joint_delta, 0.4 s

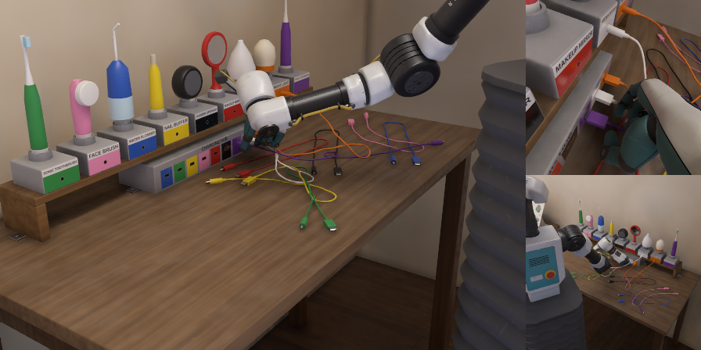R joints 12 33 60 -7 -91 147, 320 -643 25, 20 -34 -92, -87 -50 0, 12, tips 17 28 106, 17 65 108, 7 44 70, -10 41 62, -22 40 56. Torso joints 427. Base. Camera 881 655 533, -38 -84 -38, -91 42 -1

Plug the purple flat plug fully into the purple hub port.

R505499494498502498496t501505500i501495500m500499505r500499505l500499504 B500500500
